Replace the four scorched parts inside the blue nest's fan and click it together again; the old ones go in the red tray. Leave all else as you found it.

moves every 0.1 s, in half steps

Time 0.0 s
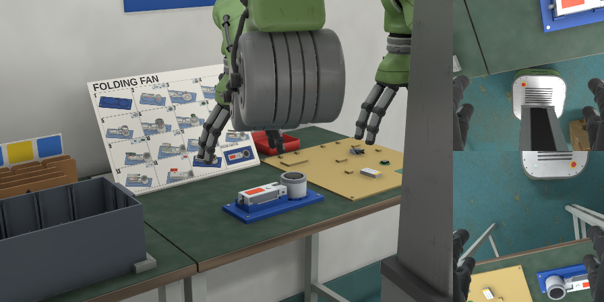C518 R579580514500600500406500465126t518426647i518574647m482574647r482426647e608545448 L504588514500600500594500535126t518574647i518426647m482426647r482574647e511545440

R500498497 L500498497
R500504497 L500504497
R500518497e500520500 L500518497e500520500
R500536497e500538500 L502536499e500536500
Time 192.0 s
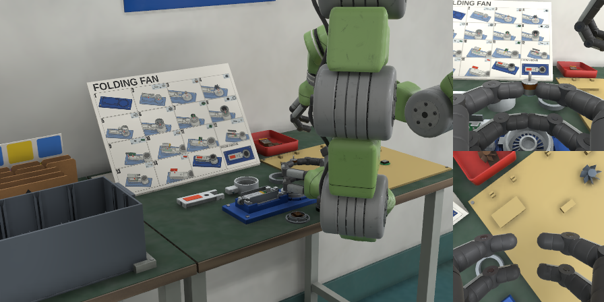C518 R553605608503591541599503486020t518481631i518517630m482517631r482482630e603576532 L534619569446500584584500554009t518513631i518488631m482494630r482505630e545590449

R480480392490592501500
R480480392490590501500m500501500
R477482391490590503500e469440497 Le500498500
R473488392491586502500e475422495 Le499498498
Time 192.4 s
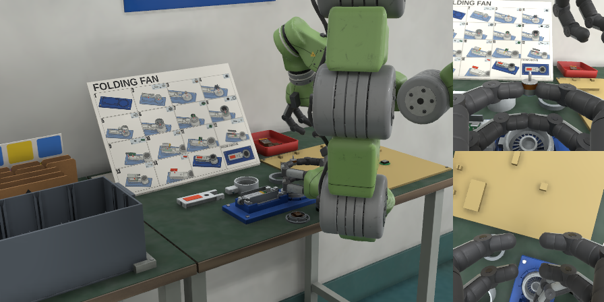C518 R549601586524593526571502429022t518481631i518519631m482519631r482481631e597568531 L534619569446500584584500554009t518513631i518488631m482494630r482505630e545590449

R459500401493560501500e475434492 Le500500500
R451514416496530501500e474466493
R458524444497512500500e478492495
R473528468e485502497
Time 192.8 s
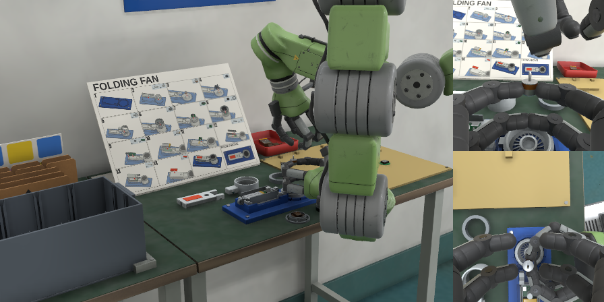C518 R540605571529594519554500416022t518481631i518519631m482519631r482481631e592560530 L534619569446500584584500554009t518513631i518488631m482494630r482505630e545589449

R488518486
hold
hold
hold
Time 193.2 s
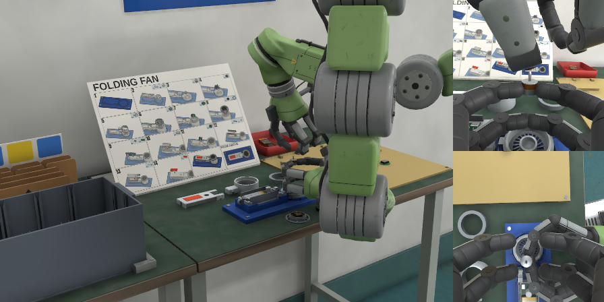C518 R539606570529594518554500416022t518481631i518519631m482519631r482481631e591560529 L534619569446500584584500554009t518513631i518488631m482494630r482505630e545590449

hold
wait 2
R500500500
hold
hold
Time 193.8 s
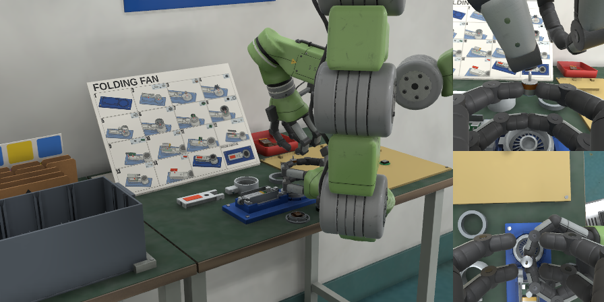C518 R539606570529594518554500416022t518481631i518519631m482519631r482481631e591560530 L534619569446500584584500554009t518513631i518488631m482494630r482505630e545590449

hold
R500510500t500502499i500498499m500498499r500502499
R498522501497500500500t500505498i500493497m500493497r500507497
R498526501t500502499i500497499m500497499r500503499e497512503
R500524500t500500501i500501501m500501501r500500501e501506502
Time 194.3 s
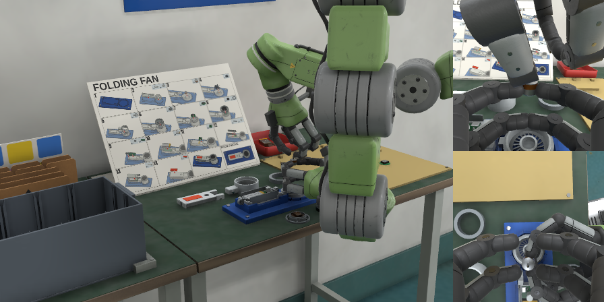C518 R539610571529594517554498416014t518484630i518514629m482514629r482485629e591562530 L534619569446500584584500554009t518513631i518488631m482494630r482505630e545590449

R502514499t500498501
R502504499r500498501
hold
hold
Rt500506500i500495500m500495500r500505500
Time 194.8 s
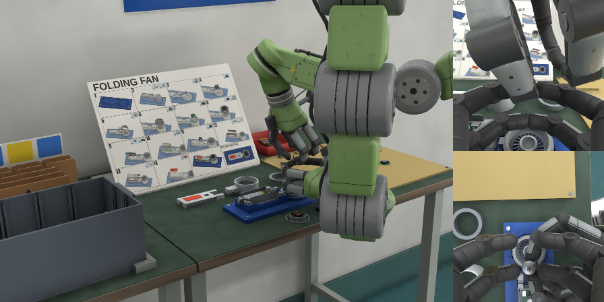C518 R539612571529594517554498416019t518482631i518517630m482517631r482483631e591563530 L534619569446500584584500554009t518513631i518488631m482494630r482505630e545590449

hold
Ri500495500m500495500r500505500
Rt500500499i500499499m500498499r500502499
Rt500501498i500497498m500496497r500504497
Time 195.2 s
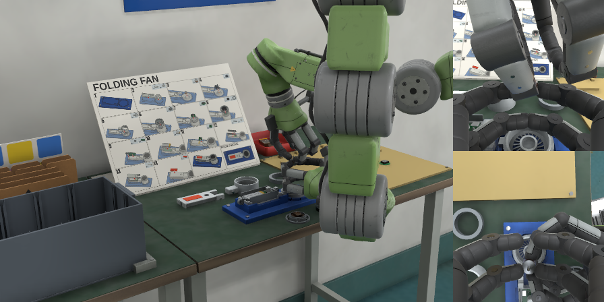C518 R539612571529594517554499416009t518488631i518513630m482514631r482487631e591563530 L534619569446500584584500554009t518513631i518488631m482494630r482505630e545590449

Ri500497498m500495497
Rt500502499i500496498m500495497r500505497
Ri500496498m500494497r500506497
Rt500502500m500493497r500507497
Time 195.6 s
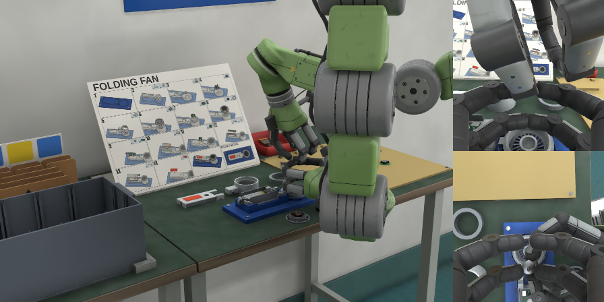C518 R539612571529594517554498416004t518489629i518509628m482513630r482487630e591563530 L534619569446500584584500554009t518513631i518488631m482494630r482505630e545590449

Rt500502499i500497499m500492496r500508496
Rt500502499
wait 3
Lt500497498i500505497m500504498r500496498
Rt500499501i500501501m500493497r500507497 Lt500500499i500501500m500501500r500499500
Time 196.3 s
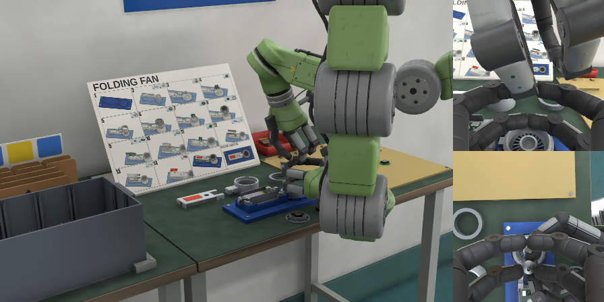C518 R539612571529594517554498416000t518491628i518506627m482513630r482487630e591563530 L534619569446500584584500554010t518514631i518488631m482494630r482506630e545590449

Rm500494497 Lt500501500i500499500m500499500r500501500
Rr500506497 Lt500501500i500498500m500499500r500501500
Rt500498502i500504503m500498500r500503500 Lt500502500i500498500m500498499r500502499
Rm500497501 Lt500503500i500497500m500498500r500503500
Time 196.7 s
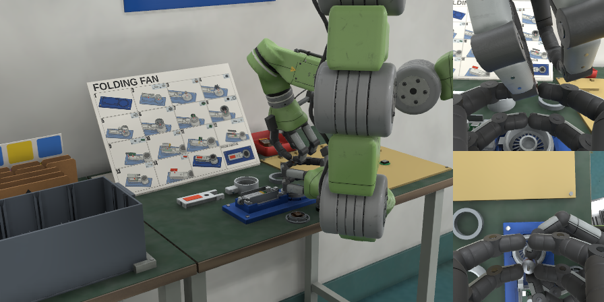C518 R539612571529594517554498416003t518490630i518509629m482513631r482487631e591563530 L534619569446500584584500554014t518516631i518485631m482492630r482508630e545590449

Rr500504500 Lt500508499i500492500m500488500r500512500
Lm500487500r500512500
Rm500496499r500504499 Lt500503499i500496500r500510500
Rm500496498 Lm500495500
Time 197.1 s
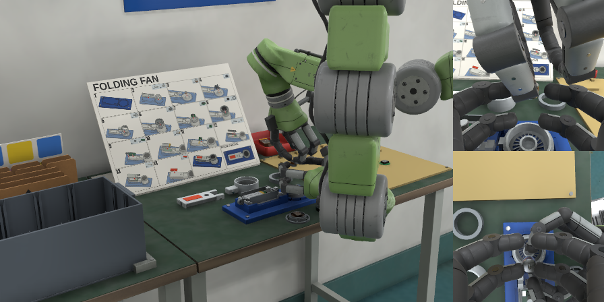C518 R539612571529594517554498416006t518489630i518510630m482513633r482487632e591563530 L534619569446500584584500554027t518522630i518479631m482480630r482519630e545590449

Rm500495497r500504498
Rr500505498
Rm500495497r500505497
hold
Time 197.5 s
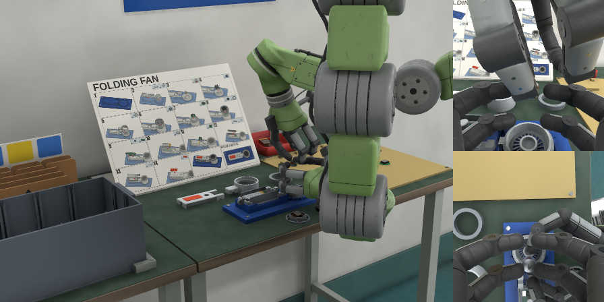C518 R539612571529594517554498416006t518489630i518511630m482513632r482487632e591563530 L534619569446500584584500554026t518522630i518479631m482479630r482521630e545590449

Rm500494496r500506496
hold
hold
Rm500493495r500507496 L515498477
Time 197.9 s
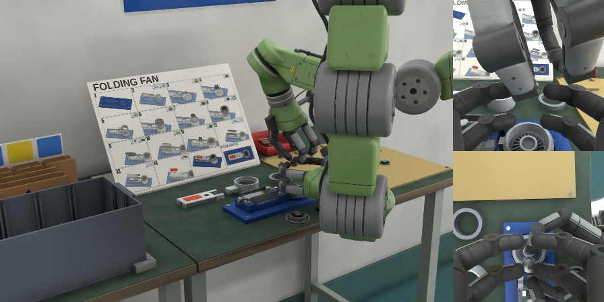C518 R539612571529594517554498416006t518489630i518511630m482513632r482487632e591563530 L534619569446500584584500554026t518522630i518479631m482479630r482521630e545590449

L530498452
Rm500492495 L534496425
R500500497r500508495 L530492408
R500514497 L512486396
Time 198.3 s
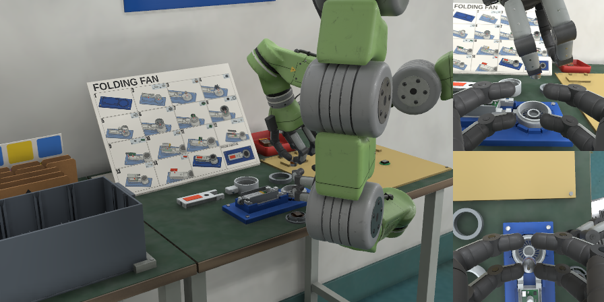C518 R539612571529594517554498416006t518489630i518511630m482513631r482487632e591563530 L541618553446500584584500554026t518522630i518479631m482479630r482521630e540589440

R502530499m500491495e503512497 L495480394
R502546499503500500500r500509495e506522498 L485478401
R503556497e507528496 L485480411501498502500
R503550497m500490495r500509494 L488484432
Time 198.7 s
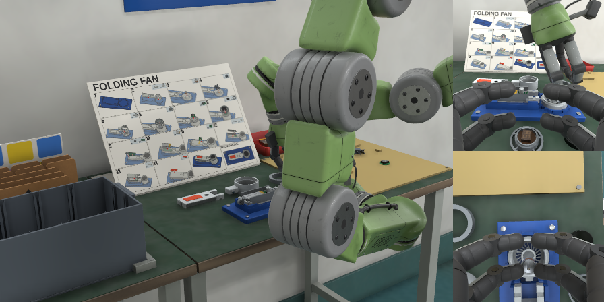C518 R539621570530594518554499416006t518489630i518511630m482513631r482487632e592567530 L538614535446501584584500554026t518522630i518479631m482479630r482521630e526584428

R502534499501500502500r500510494 L491486455
R502518499 L496492477
R503506500501500502500m500489494
Rr500511494
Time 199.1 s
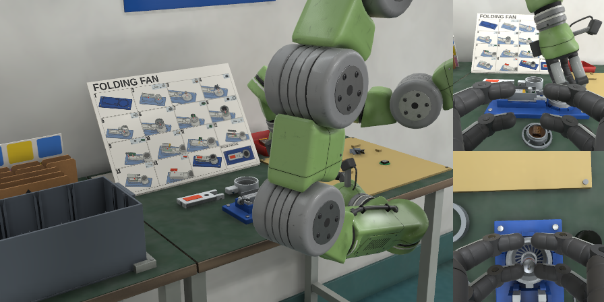C518 R539626570529594519554500416006t518489630i518511630m482513631r482487631e592570529 L537612529446500584584500554026t518522630i518479631m482479630r482521630e521582426

hold
Rm500488494r500511493
R502500499
Rm500488493r500512493
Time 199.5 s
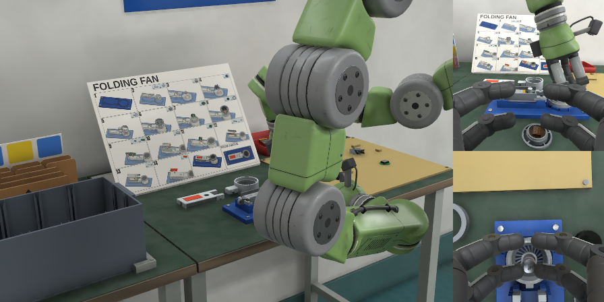C518 R539626570529594519554500416006t518489630i518511630m482513631r482487631e592570529 L537612529446500584584500554026t518522630i518479631m482479630r482521630e521582426

Rm500487493 L504500499
hold
Rr500513492
Rm500486492
hold
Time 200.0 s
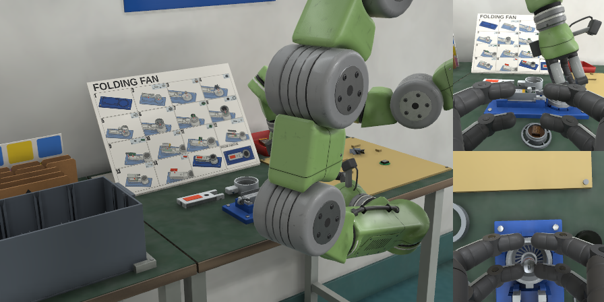C518 R539626570529594519554500416006t518489630i518511630m482513632r482487631e592570529 L537612529446500584584500554026t518522630i518479631m482479630r482521630e521582426

R502502499
R502510499m500485491r500514492
R502516499
R502518499r500514491
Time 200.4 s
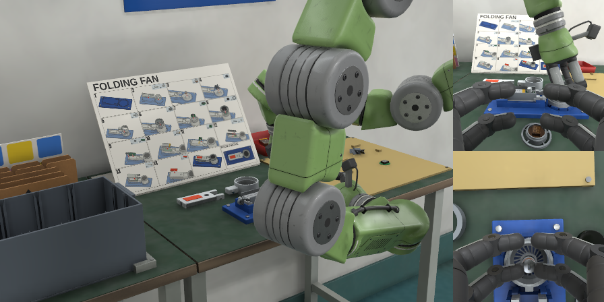C518 R539629570529594519554500416006t518489630i518511630m482513631r482487631e592571529 L537612529446500584584500554026t518522630i518479631m482479630r482521630e521582426

R503514500r500515491
Rm500484490
hold
Rr500516491
Rr500516490
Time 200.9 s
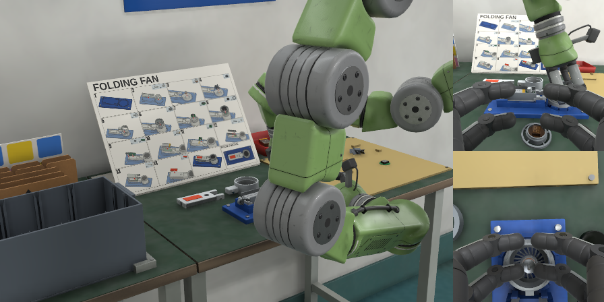C518 R539630570529594519554500416006t518489630i518511630m482513631r482487631e592571529 L537612529446500584584500554026t518522630i518479631m482479630r482521630e521582426

Rt500494500i500507500m500490491r500510491
Rm500491491r500508491
R502500499m500492491
Rm500493493r500507493
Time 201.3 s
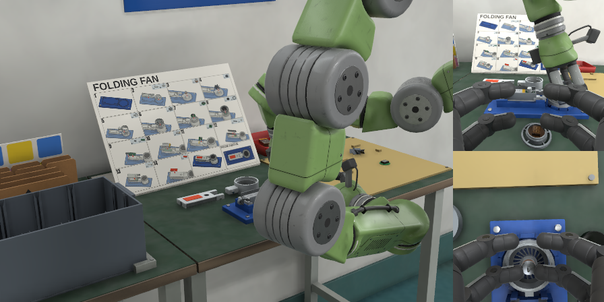C518 R539630570529594519554500416017t518483631i518517630m482513628r482486628e592572529 L537613529446500584584500554026t518522630i518479631m482479630r482521630e521582426

Rr500507495
Rm500494496r500506496
Rm500495497r500506497
Rm500496498r500505498
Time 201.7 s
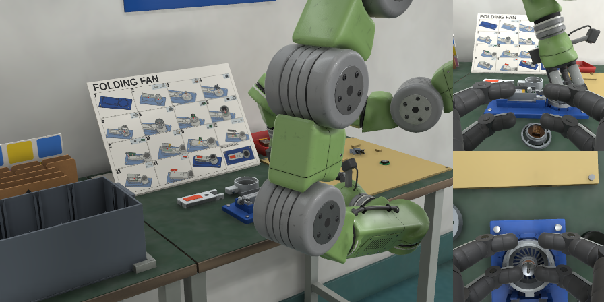C518 R539630570529594519554500416019t518483630i518517631m482513627r482486628e592572529 L537612529446500584584500554026t518522630i518479631m482479630r482521630e521582426

hold
Rm500497499r500504499
Rm500498500r500503499
Rm500499501r500502500
